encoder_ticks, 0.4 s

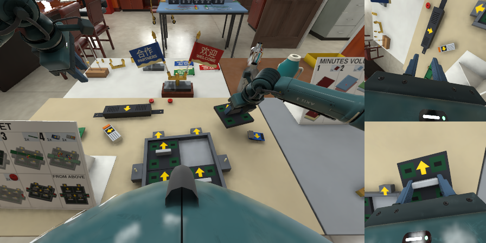R joints 72 49 -81 97 -115 67 33, 553 -226 106, 37 10 -92, 28 -96 0, 60. L joints 75 57 -51 110 -113 103 -35, 508 303 310, 46 8 -89, -86 -20 -47, 34. Torso joints 392. Base. Head 0 49. Camera 108 0 538, 66 0 -75, 0 -100 0
2865,2611,1121,3148,742,2808,2428,60,2904,2691,1471,3302,758,3217,1649,34,392,0,0,2048,2047,2601

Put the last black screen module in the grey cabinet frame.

2845,2542,1105,3341,619,2940,2740,50,2904,2691,1472,3302,758,3217,1650,34,392,0,0,2048,2047,2601
